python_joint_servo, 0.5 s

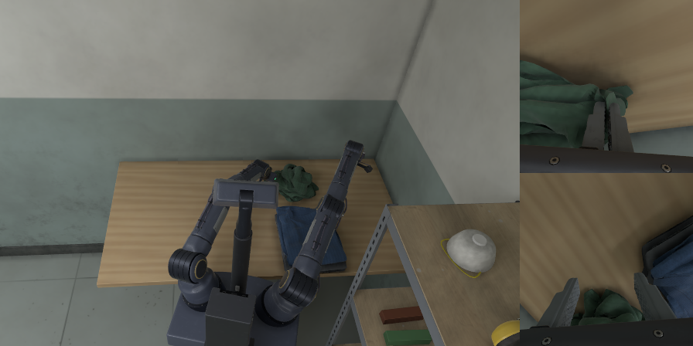R joints 8 70 -6 3 -15 94 -88, 707 -362 211, 15 -4 -99, -95 26 -15, 60. L joints -15 82 -5 33 -18 36 4, 785 -3 53, 54 -17 -82, 30 95 0, 4. Torso joints 517. Base. Camera -771 -99 1603, 71 7 -70, 17 -98 8
right.servo_j([0.135, 1.221, -0.107, 0.051, -0.256, 1.647, -1.538])
right.gripper.move(0.060)
left.servo_j([-0.261, 1.430, -0.087, 0.579, -0.306, 0.623, 0.068])
left.gripper.move(0.004)
torso.move(0.517)
base.move(0.000, 0.000, 0.000)

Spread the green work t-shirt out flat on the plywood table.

right.servo_j([0.135, 1.220, -0.107, 0.053, -0.256, 1.646, -1.538])
left.servo_j([-0.325, 1.160, -0.147, 0.911, -0.324, 0.479, 0.149])
left.gripper.move(0.001)
